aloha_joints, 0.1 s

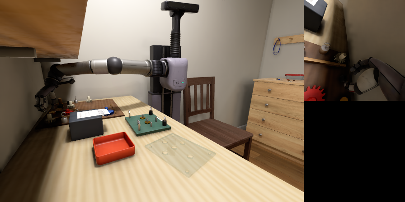R joints 101 60 -89 55 -64 79 95, 169 -740 839, 0 0 -100, 81 -58 0, 30, tips 13 18 104, 20 60 105, 5 61 105, -8 34 55. Torso joints 645. Base. Camera 945 -478 1043, -92 32 -25, 33 95 0
[1.764, 1.053, -1.558, 0.963, -1.109, 1.384, 1.662, 0.37, 0.013, 0.018, 0.104, 0.020, 0.060, 0.105, 0.005, 0.061, 0.105, -0.008, 0.034, 0.055, 0.645, 0.000, 0.000, 0.000]

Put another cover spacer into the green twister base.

[1.762, 1.058, -1.551, 0.958, -1.106, 1.375, 1.666, 0.37, 0.013, 0.018, 0.104, 0.020, 0.059, 0.105, 0.005, 0.061, 0.105, -0.008, 0.034, 0.055, 0.645, 0.000, 0.000, 0.000]
